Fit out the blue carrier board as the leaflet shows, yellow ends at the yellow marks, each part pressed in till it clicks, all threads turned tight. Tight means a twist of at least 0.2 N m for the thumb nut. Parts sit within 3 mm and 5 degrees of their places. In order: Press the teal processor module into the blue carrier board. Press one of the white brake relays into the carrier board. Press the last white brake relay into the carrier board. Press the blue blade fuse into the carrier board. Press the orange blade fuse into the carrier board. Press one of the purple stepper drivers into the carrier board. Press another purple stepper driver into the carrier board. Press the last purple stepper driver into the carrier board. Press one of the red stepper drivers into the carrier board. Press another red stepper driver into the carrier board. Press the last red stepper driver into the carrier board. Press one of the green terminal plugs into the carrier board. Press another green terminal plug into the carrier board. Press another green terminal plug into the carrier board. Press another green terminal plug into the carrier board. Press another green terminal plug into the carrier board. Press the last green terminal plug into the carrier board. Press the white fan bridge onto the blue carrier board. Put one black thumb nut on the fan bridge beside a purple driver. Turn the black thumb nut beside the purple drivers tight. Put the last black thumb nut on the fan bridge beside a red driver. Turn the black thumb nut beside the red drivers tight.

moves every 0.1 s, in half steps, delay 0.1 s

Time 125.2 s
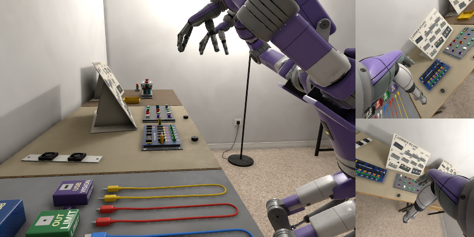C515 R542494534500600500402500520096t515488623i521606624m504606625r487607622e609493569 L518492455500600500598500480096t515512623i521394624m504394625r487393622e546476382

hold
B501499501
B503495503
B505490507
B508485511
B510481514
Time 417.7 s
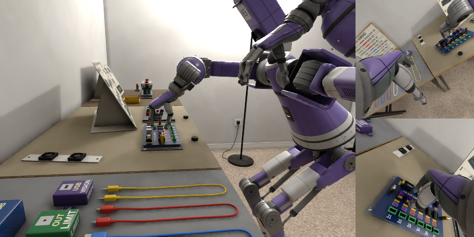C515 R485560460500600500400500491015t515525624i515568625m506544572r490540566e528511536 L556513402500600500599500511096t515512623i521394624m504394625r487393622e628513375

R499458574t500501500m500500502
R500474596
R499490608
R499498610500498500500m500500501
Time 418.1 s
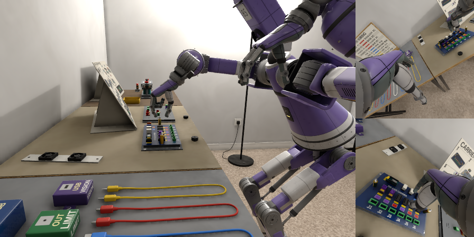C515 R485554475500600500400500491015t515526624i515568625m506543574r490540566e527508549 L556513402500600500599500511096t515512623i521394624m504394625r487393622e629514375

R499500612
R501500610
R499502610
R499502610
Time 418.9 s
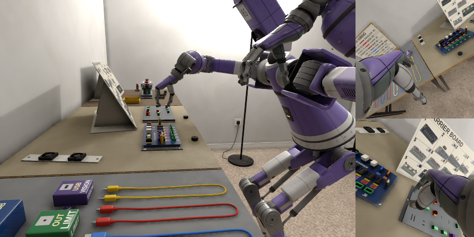C515 R484554523500600499401500489014t515526624i515568625m506543574r490540566e541510592 L556513402500600500599500511096t515512623i521394624m504394625r487393622e629514375

R501500612502500500500
R499500612
R499500610
R499500608500498500500
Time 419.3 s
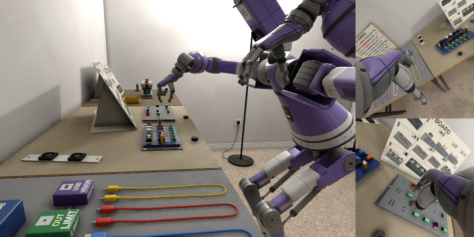C515 R484554547500600500401500489014t515526624i515568625m506543574r490540566e554512607 L556513402500600500599500511096t515512623i521394624m504394625r487393622e629514375

R499500610
R499502610
R500510606
R500520596
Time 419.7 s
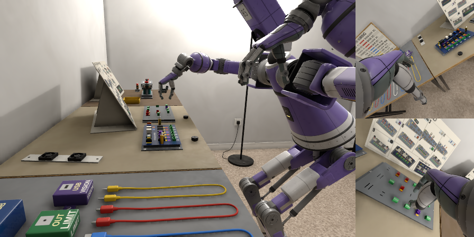C515 R484554570500600500401500488014t515526624i515568625m506543574r490540566e568514617 L556513402500600500599500511096t515512623i521394624m504394625r487393622e629514375

R501530572
R500540548
R499536522
R500526508
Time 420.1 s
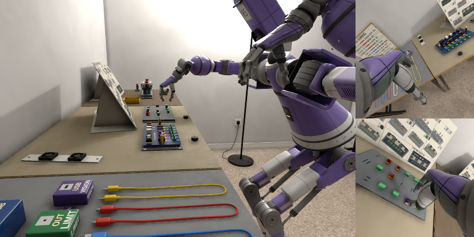C515 R485561584500600500401500488014t515526624i515568625m506543574r490540566e576515620 L556513402500600500599500511096t515512623i521394624m504394625r487393622e629514375

R500512502
R500504500
hold
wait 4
R500506500
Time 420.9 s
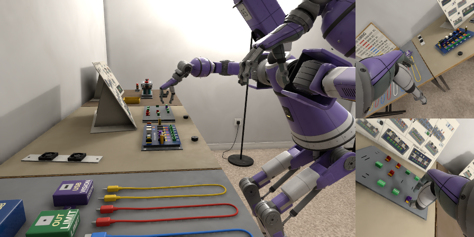C515 R484563584500600500401500488014t515526624i515568625m506543574r490540566e576516621 L556513402500600500599500511096t515512623i521394624m504394625r487393622e628513375

R500514500
R500520500
R500520500500502500500
R502518500
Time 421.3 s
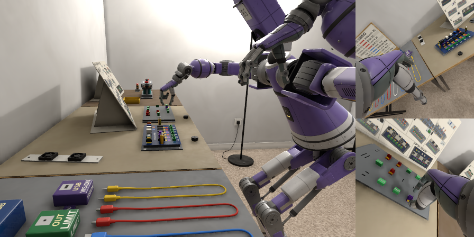C515 R484566584500600500401500489014t515526624i515568625m506543574r490540566e576517621 L556513402500600500599500511096t515512623i521394624m504394625r487393622e628513375

R500514500t500501500i500498500
R500508502t500504500i500495500
R500504500
R500502500i500495500
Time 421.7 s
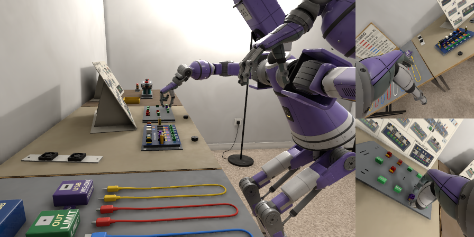C515 R485569584500600500401500489010t515529624i515564625m506543574r490540566e576517621 L556513402500600500599500511096t515512623i521394624m504394625r487393622e628513375

R500504500t500503500i500495500
Rt500503500i500495500
Ri501495500
Rt500503500i501495500
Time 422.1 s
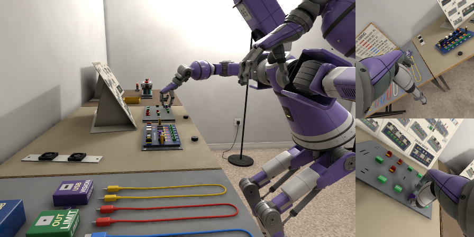C515 R484569584500600500401500489005t515532624i516560626m506543574r490540566e576517621 L556513402500600500599500511096t515512623i521394624m504394625r487393622e628513375

Rt500503501i500499500
Rt500504500
Rt500501500i500496499
R500498500t500504498i501491497m500500499r500500499
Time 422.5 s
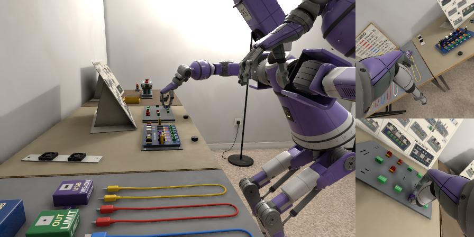C515 R485569584500600500401500489003t515534625i516560626m506543574r490540566e576517621 L556513402500600500599500511096t515512623i521394624m504394625r487393622e628513375

R500486500t501508497i502487496m500500497r500500497
R500470498t501511496i502486495e500486502
R501444488i502488496m500500497r500500497
R499422474t501512496m500500497r500500497
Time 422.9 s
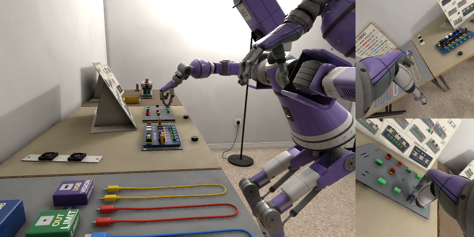C515 R485565584500600500401500489002t515533624i516556625m506544572r490540563e576516621 L556513402500600500599500511096t515512623i521394624m504394625r487393622e628514375

R498428444m500500497
R497446418m500500497r500500497
R498470400
R499488392t501511497m500500497r500501497
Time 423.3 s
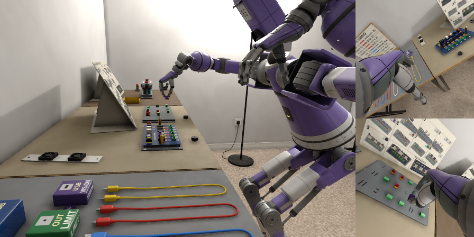C515 R484551568500600500401500489002t515533624i516556625m506544568r490540560e568513617 L556513402500600500599500511096t515512623i521394624m504394625r487393622e628514375

R499498386e438488461
R499500386e434488453
R499500386m500500497r500501498e432486445
R499500388
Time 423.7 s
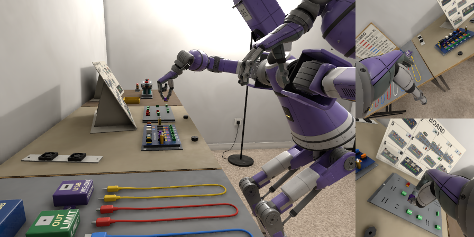C515 R484551547500600500401500489002t515533624i516556625m506544566r490541558e557511610 L556513402500600500599500511096t515512623i521394624m504394625r487393622e628514375

R499500386
R499502388m500501498r500501499
R497500386
R499500388
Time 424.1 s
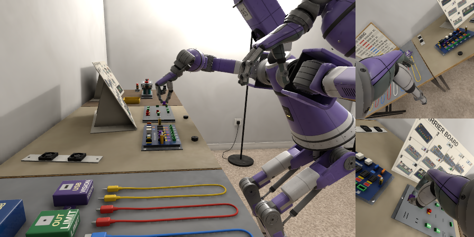C515 R484551523500600500401500489002t515533624i516556625m507545563r490542556e543509595 L556513402500600500599500511096t515512623i521394624m504394625r487393622e629513375

R499500386e452488412
R499500386
R499500390
R499502388
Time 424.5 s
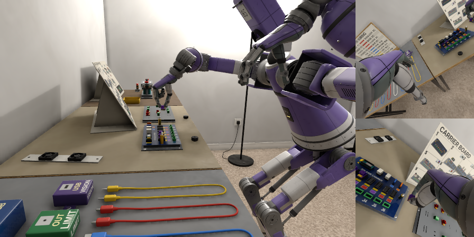C515 R483551498500600501401500489002t515533624i516556625m507545562r490543555e533507576 L556513402500600500599500511096t515512623i521394624m504394625r487393622e628514375

R498514396
R498528402498498500500
R499542432
R500550460
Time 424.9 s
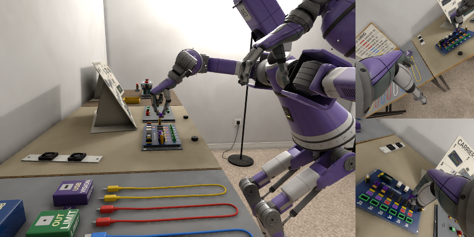C515 R483556476501600500401501489002t515533624i516556625m507545562r490543555e527509552 L556513402500600500599500511096t515512623i521394624m504394625r487393622e628514375

R499542484500500502500
R500528496
R500514500
hold
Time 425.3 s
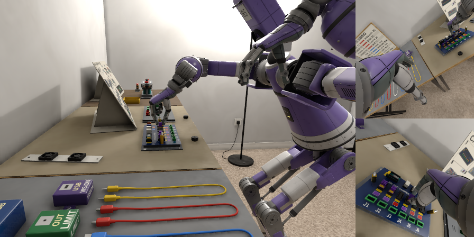C515 R483563473500600500401500489002t515533624i516556625m507545562r490543555e527512550 L556513402500600500599500511096t515512623i521394624m504394625r487393622e628514375

hold
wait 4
R500502500500504500500
R498504500500508500500t502512497i501490497
R498506500
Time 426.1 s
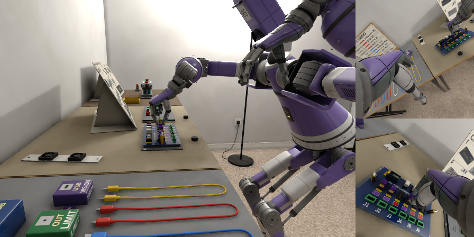C515 R483563474500600500401500490002t515533624i516556625m507545562r490543555e527513550 L556513402500600500599500511096t515512623i521394624m504394625r487393622e628514375

R500506500
R500506500
R500506500i502488496
hold
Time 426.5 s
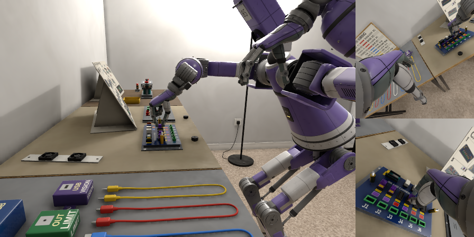C515 R483564474500600500400500492002t515534624i516557626m507545562r490543555e527513549 L556513402500600500599500511096t515512623i521394624m504394625r487393622e628514375

R500504500
hold
hold
hold
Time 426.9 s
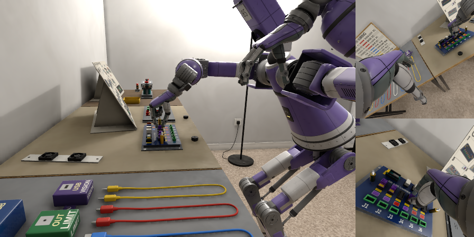C515 R483565474500600500400500492002t515534624i516557626m507545562r490543555e527514549 L556513402500600500599500511096t515512623i521394624m504394625r487393622e628514375

R500502500t502518493i503482492m500500501r500500501
R500506500t503526489i505473487
R500510500t504527488
R500512500t504528488i506472487
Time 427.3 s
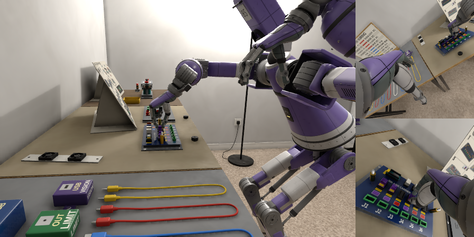C515 R483566474500600500400500492001t515534624i516556626m507545563r490543556e527514549 L556513402500600500599500511096t515512623i521394624m504394625r487393622e628514375

R500514502r500500499
R500520502m500500499
R500522502
R500524502
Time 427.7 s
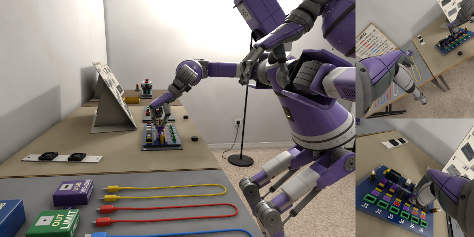C515 R483566474499600500400499492001t515535624i516556626m507545563r490543555e527515550 L557513402500600500599500511096t515512623i521394624m504394625r487393622e628514375

hold
Rt504526489i506471486
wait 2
R500516500
R500506500
R500500500
R500494500
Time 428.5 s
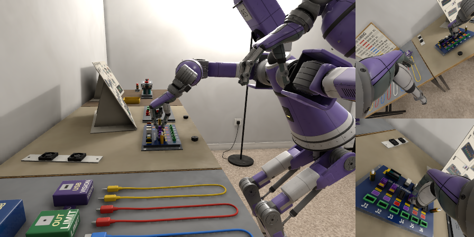C515 R483566474500600500400500492001t515534624i516556626m507545562r490543555e527514549 L556513402500600500599500511096t515512623i521394624m504394625r487393622e628514375

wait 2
Rt502521492i504478490
R500498500t500507498i501492497
Rt500499500i500501500
Rt500499500i499501500
Rt500498500i500502500
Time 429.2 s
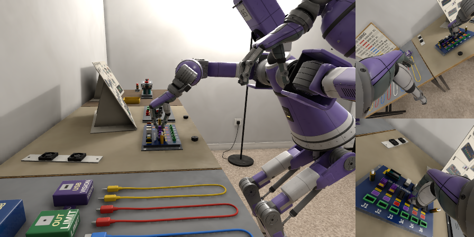C515 R483566474500600500400500492003t515533624i516557626m507545562r490543555e527514549 L556513402500600500599500511096t515512623i521394624m504394625r487393622e628514375

R500498500i500502500
Rt500495499i499507499m500500502r500499502
Rt500492500i499510499r500499505
Rt500494500m500499507r500499506
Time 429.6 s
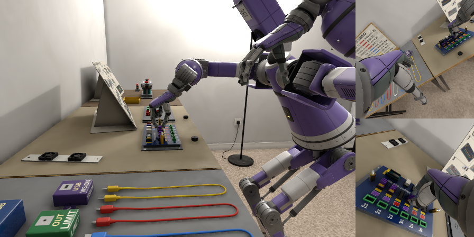C515 R483566474500600500400500492007t515531624i516560626m507545563r490543556e527514549 L556513402500600500599500511096t515512623i521394624m504394625r487393622e628514375

Rt501498501i500504500m500499504r500499505
R500498500m500499507r500499505
R500488500t500501500m500500505r500499504
R500476502m499500505r500499503
